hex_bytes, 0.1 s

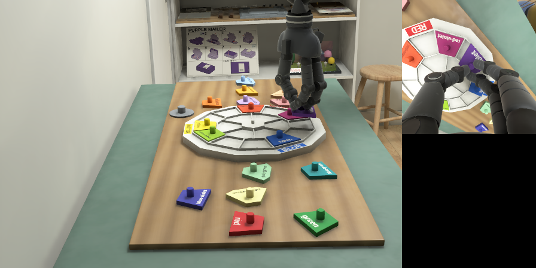R 211 412 1254, -1 100 -1, 62 0 -78, 0, tips 0 -9 176, 15 18 178, -15 4 175. Base. Camera 510, -2 36 93, 100 4 0

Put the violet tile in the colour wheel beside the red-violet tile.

80E7EB8157FC8137E3FFF800800800800800800800800800800800800
